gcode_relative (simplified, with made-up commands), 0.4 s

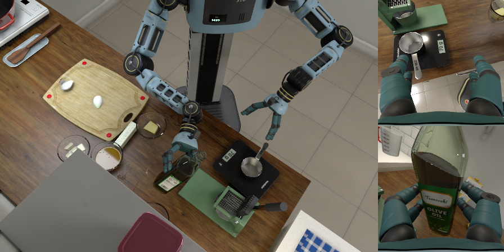R 707 -260 1055, 94 -34 -8, -27 -86 44, 57, tips 18 -34 130, 19 39 131, -19 37 131, -19 -36 131. L 532 60 1002, 36 -60 -72, -86 -51 -1, 112, tips 19 66 131, 19 -66 131, -19 -67 131, -19 66 131. Camera 1108 -318 2084, -48 10 -87, 13 99 4

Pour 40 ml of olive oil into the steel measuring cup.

T1 G91 G1 X-17.8 Y80.6 Z-20.0 A-8.2 B3.5 C8.8 S42.6
T2 G91 G1 X0.0 Y0.3 Z0.0 A0.1 B0.2 C-0.2 S111.2
